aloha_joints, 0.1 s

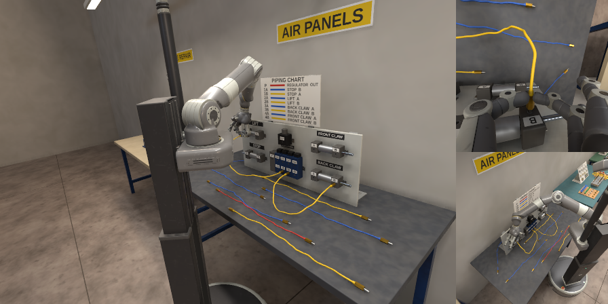R joints -51 64 43 68 -47 61 -55, 204 710 273, -19 18 -97, -59 76 26, 5, tips 0 -17 158, 30 94 176, 0 11 161, -30 105 172. Torso joints 985. Base. Camera 197 -926 701, -5 95 -31, 99 2 -10
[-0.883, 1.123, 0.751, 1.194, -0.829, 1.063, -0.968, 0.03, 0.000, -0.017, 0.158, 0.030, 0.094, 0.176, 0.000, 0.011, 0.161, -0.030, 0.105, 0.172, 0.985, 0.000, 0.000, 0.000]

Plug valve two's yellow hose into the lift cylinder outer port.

[-0.886, 1.133, 0.749, 1.164, -0.831, 1.080, -0.990, 0.00, 0.000, 0.000, 0.147, 0.030, 0.095, 0.176, 0.000, -0.017, 0.139, -0.030, 0.109, 0.169, 0.985, 0.000, 0.000, -0.001]
